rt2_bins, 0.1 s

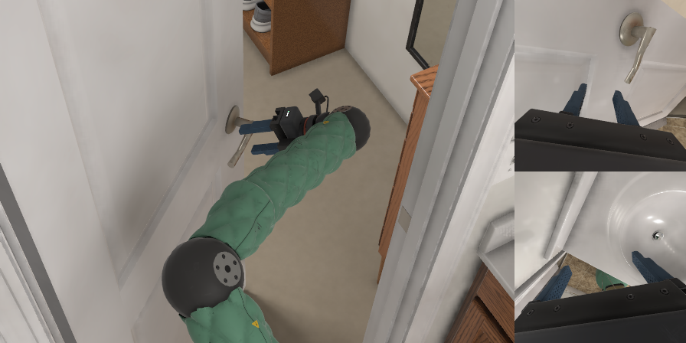R 795 15 1081, 0 0 -100, 0 -100 0, 110. L 809 678 1036, -4 89 -45, -4 -45 -89, 48. Camera -144 375 2328, 56 17 -81, 30 -95 1

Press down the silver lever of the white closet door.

0 128 128 120 128 128 128 0 127 128 120 128 128 128 143
